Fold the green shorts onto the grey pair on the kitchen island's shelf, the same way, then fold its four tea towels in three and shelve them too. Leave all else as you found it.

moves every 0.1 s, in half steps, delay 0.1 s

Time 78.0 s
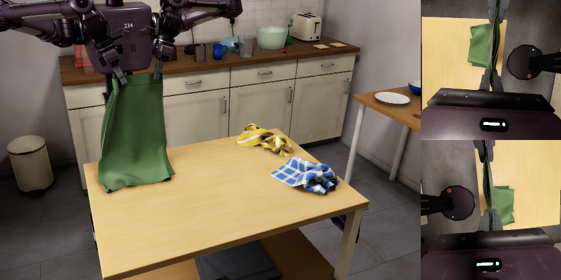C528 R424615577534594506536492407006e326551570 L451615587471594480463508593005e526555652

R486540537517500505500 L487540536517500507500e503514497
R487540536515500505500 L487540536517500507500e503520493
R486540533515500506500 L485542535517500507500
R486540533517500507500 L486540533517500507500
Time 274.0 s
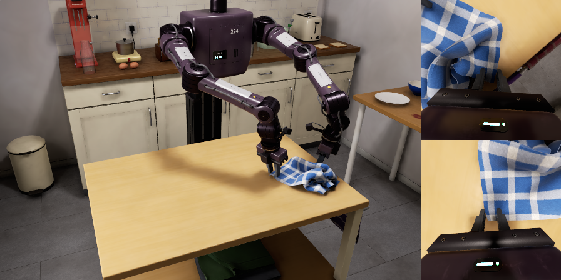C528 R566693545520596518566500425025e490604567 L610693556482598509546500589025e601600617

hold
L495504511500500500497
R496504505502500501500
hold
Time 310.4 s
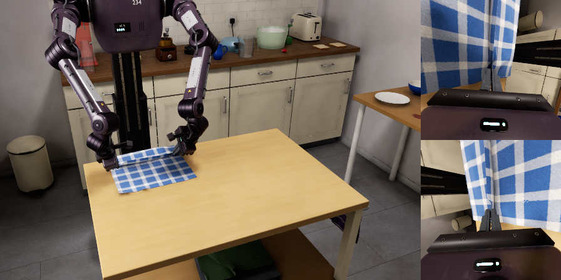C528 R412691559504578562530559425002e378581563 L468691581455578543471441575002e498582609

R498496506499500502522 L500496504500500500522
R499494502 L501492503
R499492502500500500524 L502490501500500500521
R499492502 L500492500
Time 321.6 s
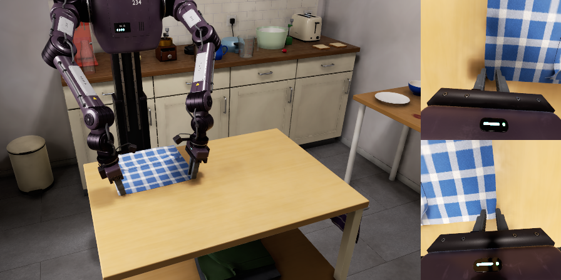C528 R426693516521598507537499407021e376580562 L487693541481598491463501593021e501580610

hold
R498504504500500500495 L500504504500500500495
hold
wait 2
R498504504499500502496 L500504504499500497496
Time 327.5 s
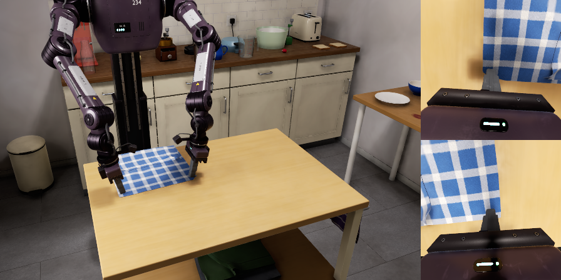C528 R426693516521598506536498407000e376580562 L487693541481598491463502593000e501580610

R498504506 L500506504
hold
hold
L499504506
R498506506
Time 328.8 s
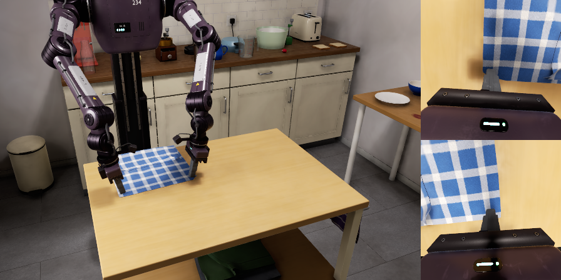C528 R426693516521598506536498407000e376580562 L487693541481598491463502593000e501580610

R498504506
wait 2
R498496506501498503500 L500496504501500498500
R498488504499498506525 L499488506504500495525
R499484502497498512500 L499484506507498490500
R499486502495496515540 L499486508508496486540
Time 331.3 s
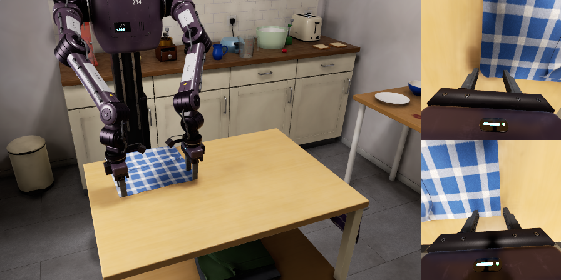C528 R427693517503600503539502408055e386579564 L486693542496600500461499592055e491580606

L494504504
L498498504
hold
hold
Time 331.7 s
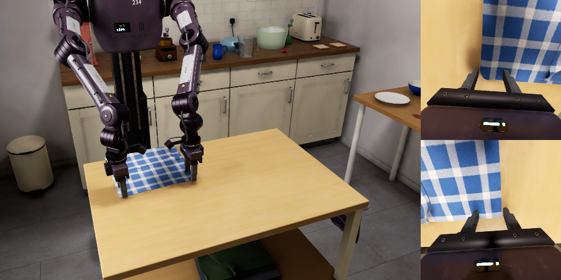C528 R427693517503600502539501408055e386579564 L486693541496600500461499592055e489582606

hold
R498498506
hold
L500498509
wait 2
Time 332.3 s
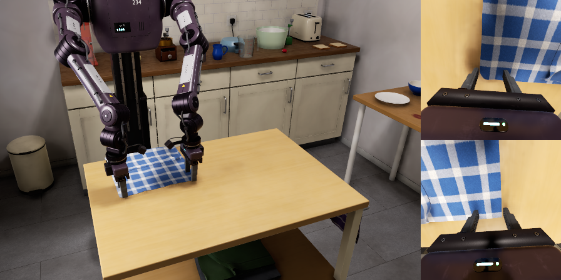C528 R427693517503600502539501408055e386579564 L486693542496600500461499592055e489582606

hold
R498498504 L499498506
R498502504 L499500506
R498504506
R498504506 L499500506
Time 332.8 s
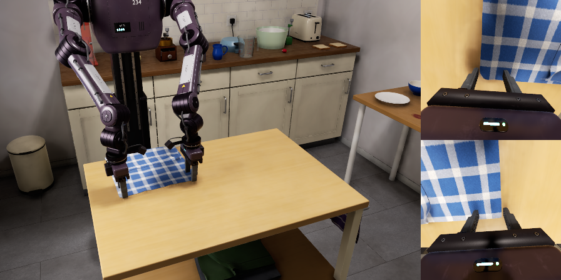C528 R427694517503600502539501408055e387580565 L486694542496600500461499592055e488582606

R498506506 L499502506
L499502508
R497506507500500500495 L499504508500500500495
R496506509 L498504510
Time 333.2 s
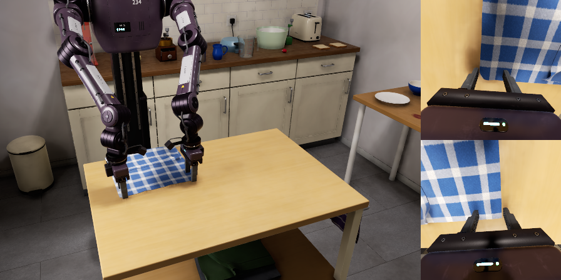C528 R427694517503600502539501408055e388581566 L486694542496600500461499592055e487583606

R494506513498500499491 L497504512498500499491
R494506515 L498502514
R494506515500500500487 L499502513500500500495
R495506511 L498502510
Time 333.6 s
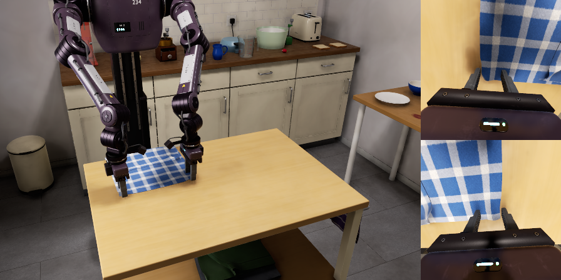C528 R426694518503600502539501408041e385580564 L485694543496600500461499592041e490582606

R495506511498500499496 L498504510500500500496
R494504515 L497502512
R494506515500500500496 L497502512498500499495
R494504513 L496502514
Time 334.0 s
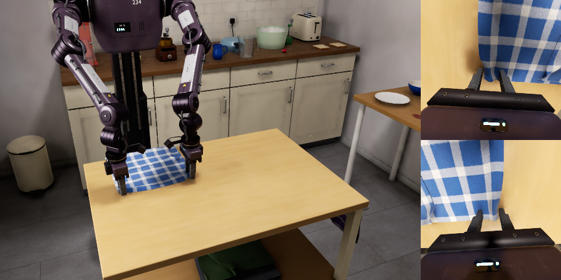C528 R425694520502600502539501408033e383579563 L485694544496600500461499592032e493581607

R496504514501500498496 L497504512500500500496
R496504514 L497504512
R494504513500500500495 L497502512500500500496
R494506513 L496502514
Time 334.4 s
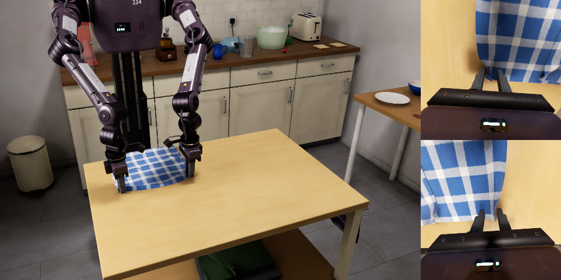C528 R425694521503600502539501408024e381578562 L484694546497600500461499592024e495580607

R495506511500500500496 L497502512500500500495
R494506515 L497504512
R494506513500500500496 L498504510500500500496
R494506515 L497502512
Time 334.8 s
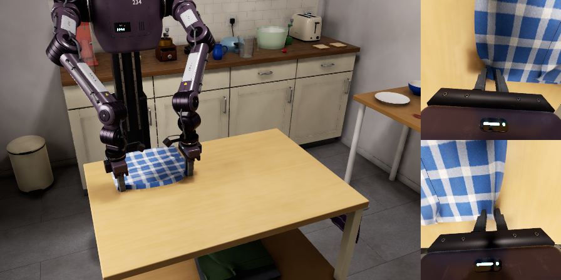C528 R424694523503600502539501408016e379577562 L484694547497600500461499592015e496580608

R494506513500500500495 L497504512500500500495
R494506515 L497504512
R494504515500500500496 L497504512499500502496
R494504515 L497504512
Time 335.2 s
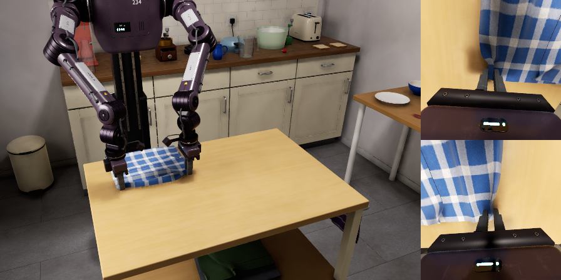C528 R424694524503600501540500408007e377577561 L483694549496600500461499592007e498579608

R494506513 L497504512500500500495
R495506511 L497504512
R495504511 L498502510
L499504508
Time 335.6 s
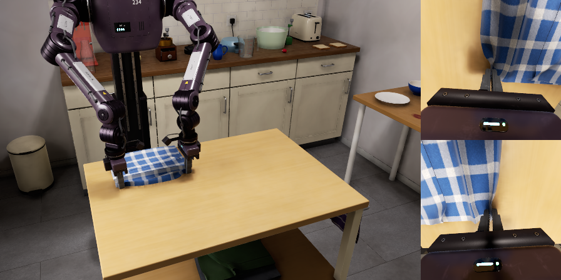C528 R423694526503600501540500408007e376576561 L483694550497600499461499592002e499579609

hold
hold
R496506505
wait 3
R494498508498502499500 L499496508498502499500
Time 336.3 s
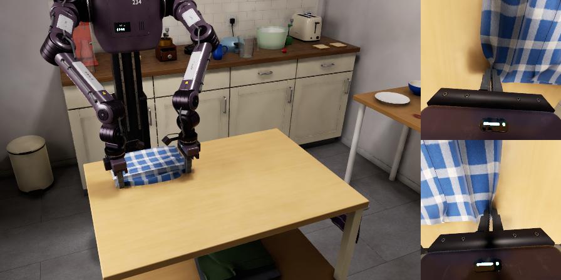C528 R423694526503600501539500408006e376576561 L483694550497600499461499592002e499579609

R492488514496504498500 L497486512494504498500
R491474520492506494495 L495474515488504497500
R490464524488504493500 L492464523485504495500
R488464528484502491500 L490462528483502495500
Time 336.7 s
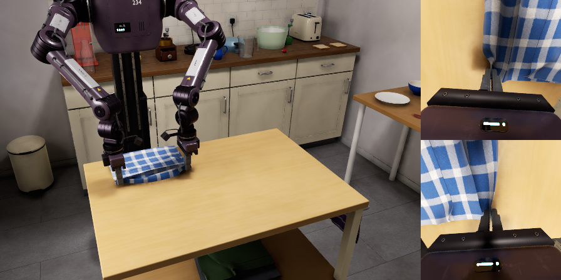C528 R421689529506600495536494407005e365572559 L482689553499600492464507593002e509574612

R487466529484500491500 L489466530483500495500
R487470529483500493500 L487472529483500495500
R487474529483500493500 L486476531483500495500
R486480533482500490500 L487478534480500496500
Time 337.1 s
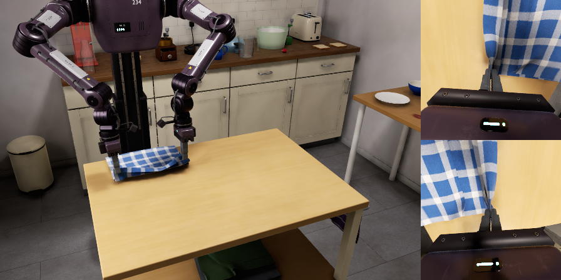C528 R419683535512598483535480409002e352568559 L479683559503598479464521591002e518570618

R487482536482498490500 L487480536480502496500
R486484537482498492500 L484484537481502494500e519496517
R486488537480500491500 L483488539481500494500e514496513
R485494539481500489500 L485492539479500493500e510500511
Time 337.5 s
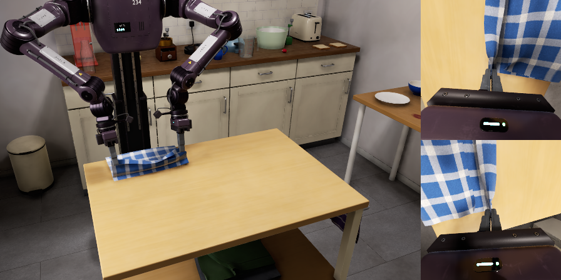C528 R415679544520592468534462414002e342567561 L475679568508592463466538586002e523569623

R485496539482498490500e457516518 L486496537479500493500
R484500537482498492500e454530526 L483502539481502494500
R486504537480500491500e458532525 L483506539481502494500e508524517
R486510537480500491500e468530523 L485510539481500494500e508532521
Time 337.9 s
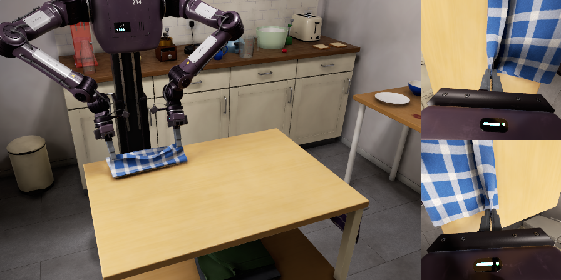C528 R412680551525587457532450419002e332572566 L472679575511586451469550581002e525571626

R486512537482498492500e476530520 L486512537481500494500e503528514
R487514536482498490500e488530517 L487514536479502493500e491518496
R487516534481500489500e502536512 L485516535479502493500
R486518531482500492500e510540511 L486518533482500496500e461506459
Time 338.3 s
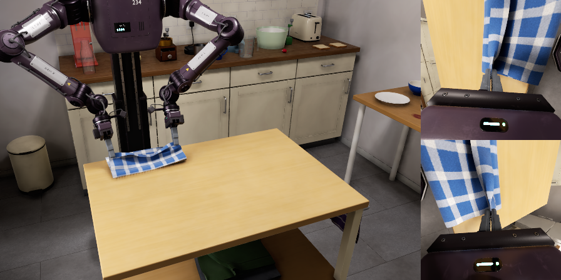C528 R409683559531578446529438427002e329578570 L469683583515578439472563573002e523576625

R487522529485498494500e512542512 L485520529486502498500e474532489
R489522526488498493500e512542512 L486522527488502497500e494564528
R491520525490500493500e511540514 L492522527490500498500e498578545
R494518524491500496500e510538517 L496518524488500497500e489572541
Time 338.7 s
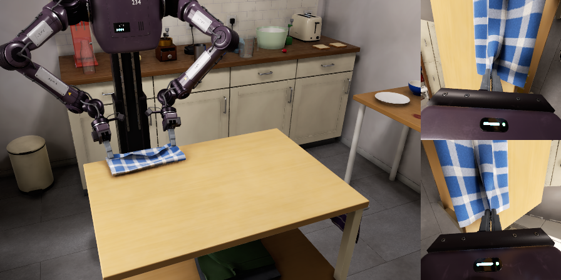C528 R406688565535571439526430433002e331587573 L466688590516571432474570567002e520587628

R494514519491500496500e508534517 L494516519490502498500e483558530
R494512513493500495500e505526513 L494512513492500499500e485542520
Re501514507 L496506505494500499500e491522511
hold
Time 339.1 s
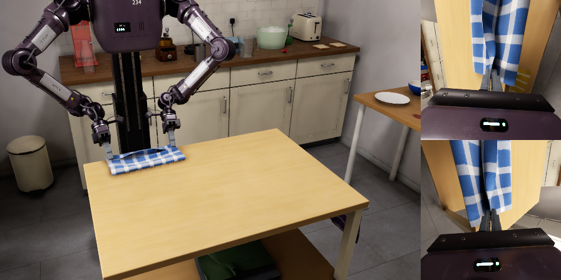C528 R405691567536568437524427436002e332593576 L465690592517568429475573564002e517596632

R501498503
L501498503
hold
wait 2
R502500501 L500500500
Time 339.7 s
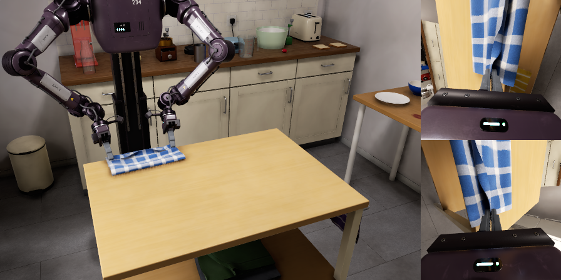C528 R405691567536568437524428436002e332593576 L465690592517568428475573564002e517597632

R503500499 L499500497
hold
hold
hold
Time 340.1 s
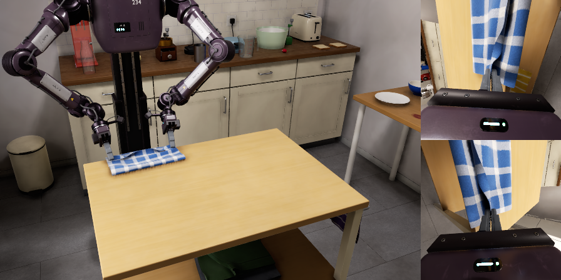C528 R405691567536568437524428436002e333593576 L465690591517568428475573564002e517597633

R498498510
R495500515e494508508 Le506506511
Re494508508
R498498504 L500498504
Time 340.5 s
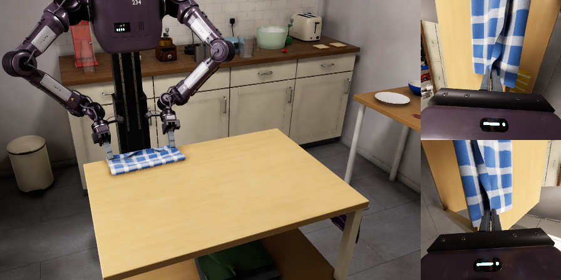C528 R405691569536569437525428436002e332594577 L465690591517568429475573564002e517597634

hold
hold
hold
R499500502 L499500502
hold
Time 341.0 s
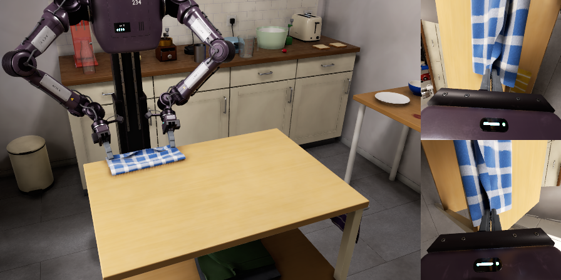C528 R405691568536568437524428436002e332594577 L465690591517568428475573564002e517598634

R500502504 L499502502
hold
R501502503
L501500503
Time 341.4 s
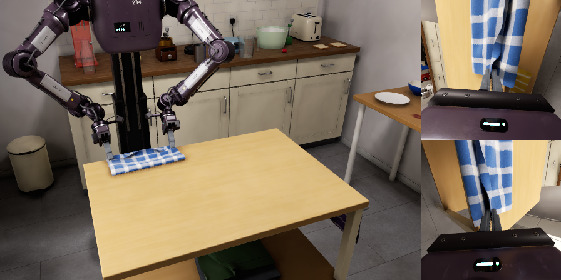C528 R405691569536568437524427436002e332595578 L465691591517568428475573564002e517598634

R500502504 L500502504
R499504508 L499502506
R496502514 L496500509
R495502517 L495502511
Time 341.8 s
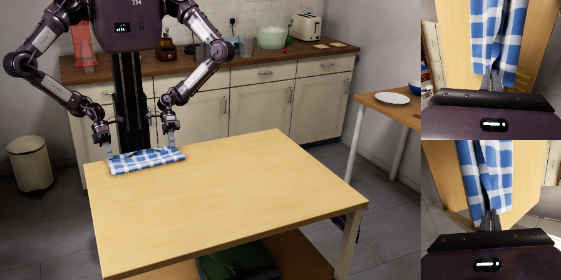C528 R404691569537568436524427436002e332595578 L464691592517568428475573563002e517598634

R494502519 L495502511
R494502519 L497500512
R495502517 L497500512
L498502510
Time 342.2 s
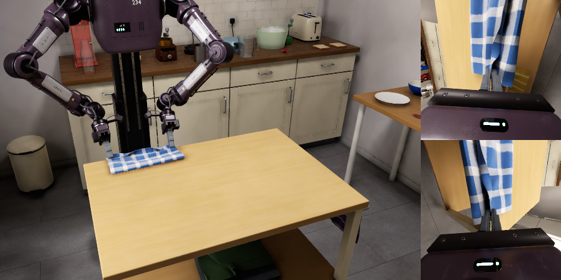C528 R403691572537568437524427436002e332596579 L464691594517568428475573563002e515599633

R497502507
hold
hold
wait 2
R498500504499498502500 L501498503
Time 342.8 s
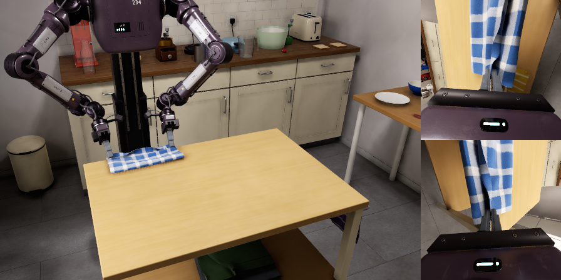C528 R403691573537568437524427436002e332597579 L463691594517567428475573563002e515599633

R498496504498498504513e492502508 L501494503502500501513e511500516
R498492504e486500511 L501490503e514502519
R498488504500500500528e485498509 L500486504500498500528e511500514
R501484503e486496507 L499486502e509500510
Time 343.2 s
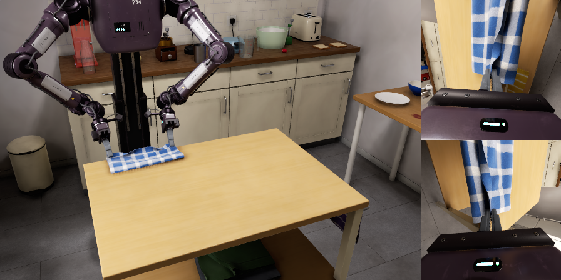C528 R403690573536568436526427437009e330597581 L463690594517568429475573564017e517599635

R498486504e486498507 L499488502e508500512
R498492504e487500510 L500492504e508504512
R500494504e489504510 L500494504e505504513
R500496504e492504509 L498496504e505506513
